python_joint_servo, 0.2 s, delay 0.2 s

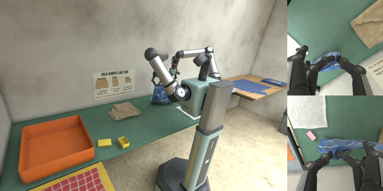R joints 142 21 -116 107 -72 44 81, 470 -97 306, 0 -1 -100, 1 100 -1, 2, tips 0 -13 143, 23 78 145, 0 7 143, -23 83 144. L joints 143 23 -119 108 -71 44 34, 472 112 301, 0 1 -100, 72 69 1, 0, tips 0 10 144, 23 -77 146, 0 -8 145, -23 -77 145. Torso joints 666. Base. Camera -651 1030 830, 75 -52 -42, -54 -84 7
right.servo_j([2.483, 0.373, -2.033, 1.860, -1.258, 0.770, 1.419])
right.gripper.move(0.002)
right.move_thumb(0.000, -0.013, 0.143)
right.move_index(0.023, 0.078, 0.145)
right.move_middle(0.000, 0.007, 0.143)
right.move_ring(-0.023, 0.083, 0.144)
left.servo_j([2.499, 0.396, -2.072, 1.880, -1.241, 0.763, 0.587])
left.gripper.move(0.000)
left.move_thumb(0.000, 0.010, 0.144)
left.move_index(0.023, -0.077, 0.146)
left.move_middle(0.000, -0.008, 0.145)
left.move_ring(-0.023, -0.077, 0.145)
torso.move(0.666)
base.move(0.000, 0.000, 0.000)

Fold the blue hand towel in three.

right.servo_j([2.480, 0.373, -2.032, 1.860, -1.256, 0.767, 1.420])
right.gripper.move(0.000)
right.move_thumb(0.000, 0.007, 0.134)
right.move_middle(0.000, -0.018, 0.128)
right.move_ring(-0.023, 0.088, 0.140)
left.servo_j([2.498, 0.399, -2.072, 1.886, -1.240, 0.759, 0.591])
left.move_thumb(0.000, 0.001, 0.140)
left.move_middle(0.000, 0.005, 0.139)
left.move_ring(-0.023, -0.077, 0.146)
torso.move(0.672)
